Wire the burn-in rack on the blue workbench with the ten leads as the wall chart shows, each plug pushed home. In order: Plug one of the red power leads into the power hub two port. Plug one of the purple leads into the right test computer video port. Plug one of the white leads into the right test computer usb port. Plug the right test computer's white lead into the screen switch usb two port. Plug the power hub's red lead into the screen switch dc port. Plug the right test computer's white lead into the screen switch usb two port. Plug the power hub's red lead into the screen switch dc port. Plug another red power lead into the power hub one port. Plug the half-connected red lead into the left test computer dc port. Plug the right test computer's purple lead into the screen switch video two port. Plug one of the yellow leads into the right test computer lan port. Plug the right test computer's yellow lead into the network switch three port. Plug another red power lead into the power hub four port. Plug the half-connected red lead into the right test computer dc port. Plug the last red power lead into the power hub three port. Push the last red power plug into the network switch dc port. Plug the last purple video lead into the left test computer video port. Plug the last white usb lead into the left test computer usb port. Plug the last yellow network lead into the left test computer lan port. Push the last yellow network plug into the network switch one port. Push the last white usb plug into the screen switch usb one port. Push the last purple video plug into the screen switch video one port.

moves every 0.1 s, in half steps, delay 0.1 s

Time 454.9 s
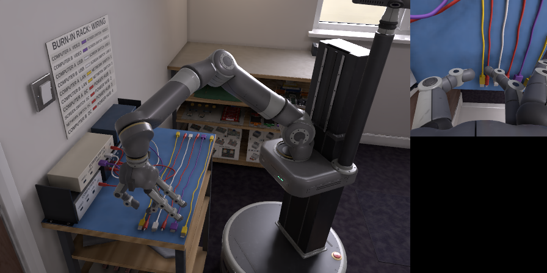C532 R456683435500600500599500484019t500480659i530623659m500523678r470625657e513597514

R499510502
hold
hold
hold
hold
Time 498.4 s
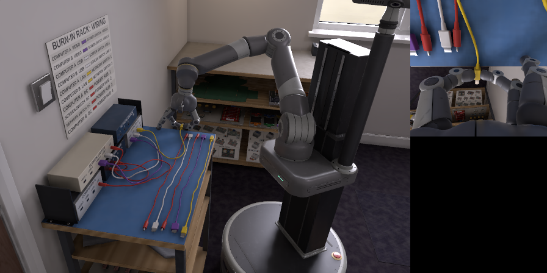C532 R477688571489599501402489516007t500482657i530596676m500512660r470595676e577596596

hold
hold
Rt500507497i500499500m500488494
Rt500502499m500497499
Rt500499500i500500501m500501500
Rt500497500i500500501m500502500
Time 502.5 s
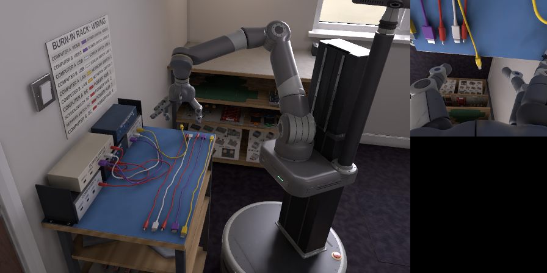C532 R478676572498599514401496510110t500428676i530625657m500561678r470624657e573586586

R502504494516494503500t500508500m500488500
R502504494518494504500t500509500m500488500
R503504492518494504500t500509500m500488500
R502504494518494504500t500510500m500488500e497486484
R503504497518494504500t500510500m500488500
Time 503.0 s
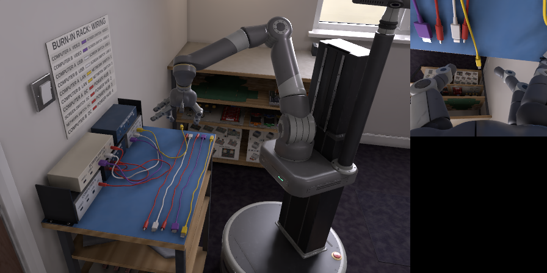C532 R478677570493595530400492504080t500440676i530625657m500543678r470624657e572581580

R502506494517494506500t500510500m500488500
R503504492517494506500t500509500m500488500
R502504494517494506500t500511500m500488500
R502504494517494506500t500512500m500489500
R502504494515494505500t500512500m500494500
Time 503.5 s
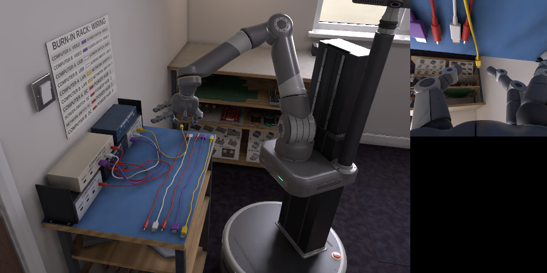C532 R478678569486589544401487496047t500455676i530625657m500525678r470624657e571577574

R503504497513496504500t500512500m500496500
R503504497513496504500t500512500
R502504494511496504500t500513500
R501502496509498503500t500512500
R503504499508498503500t500505498i500499501m500490497r500498502
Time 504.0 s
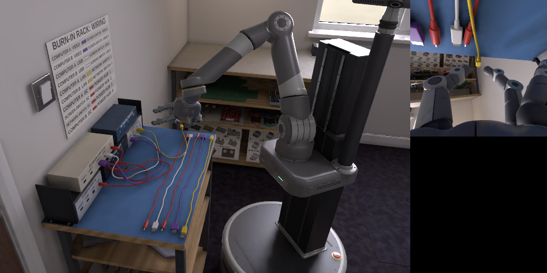C532 R479679568481582553402483491026t500472676i530625657m500521678r470624657e569574569

R501502498508498503500t500501500i500500499m500499500r500501500
R501502498506498502500t500505499i500499500m500495498r500500501
R501502498504498501500t500513496i500497502m500487494r500495504
R500500500502500501500t500503500i500503497m500504501r500500499
R500500500t500499501i500503497r500502498
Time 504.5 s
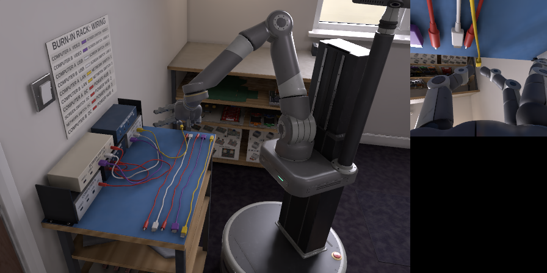C532 R479680568479579557402482489006t500481674i530618663m500510674r470621660e568573567

Ri500503497e500504506
Ri500503497m500504501
Ri500504497
hold
hold
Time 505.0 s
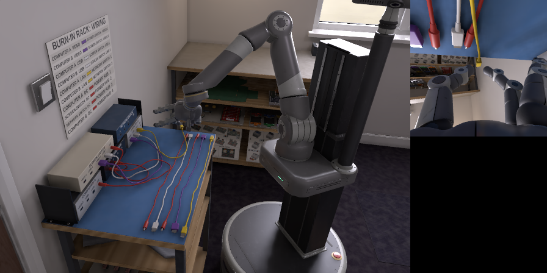C532 R479680568479580557402482489020t500478676i530618663m500520678r470625657e568573568

R498512499504500499500i500505496
R496524501507498498500i500505495
R494528500506498496500
R496524501505498497500
R498514499i500501499
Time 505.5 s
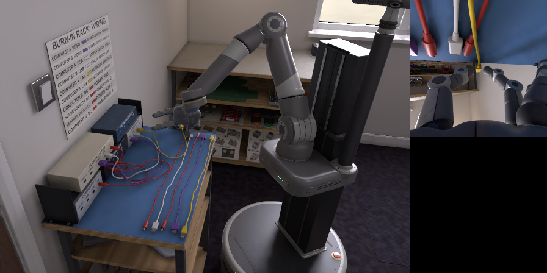C532 R478685568480577560402485487020t500478676i530624657m500520678r470625657e562575567

R500504500
hold
R500500500501500498500
hold
hold
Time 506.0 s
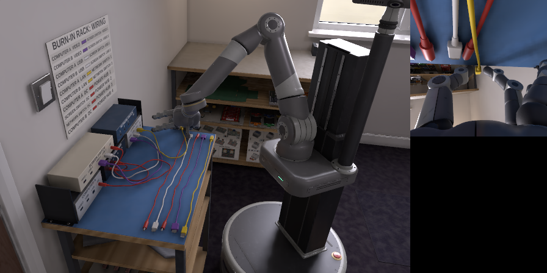C532 R478686568480577561402486487020t500478676i530624657m500520678r470625657e561575567

Rt500504500m500496500
hold
Rt500504500m500495500
Rt500504500m500495500
Rt500505500m500495500
Rt500501500m500499500
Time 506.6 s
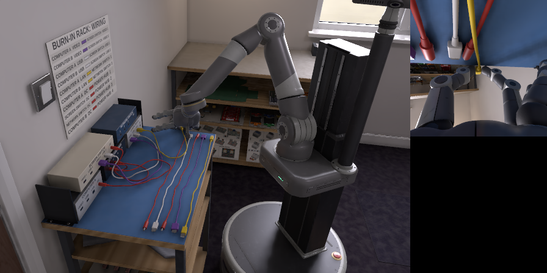C532 R478686568480577561402486487011t500482676i530624657m500515679r470625657e561575567

Rt500513494i500496503m500479490r500496503
Rt500526486i500494505m500460476r500493506
Rt500531483i500492506m500455470r500492506
Rt500525487i500492506m500463477r500492506
Rt500519491i500492506m500470484r500492506
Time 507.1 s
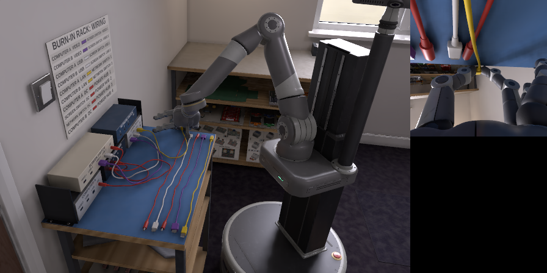C532 R478686568480577561402486487006t500484675i530616663m500513677r470616663e561575567

Rt500514494i500492505m500476489r500492505
Ri500492505m500476488r500492505
Ri500508495r500508494
Ri500513491r500514490
Ri500514489
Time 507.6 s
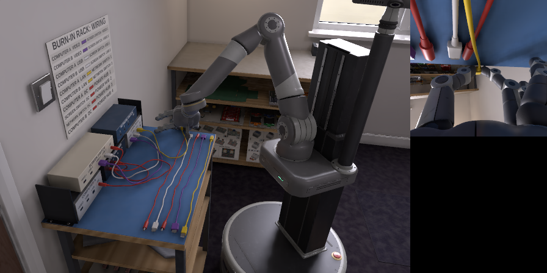C532 R478686568480577561402486487007t500484675i530617663m500514677r470617663e561575567

Ri500509492r500509493
hold
Rr500503497
hold
hold
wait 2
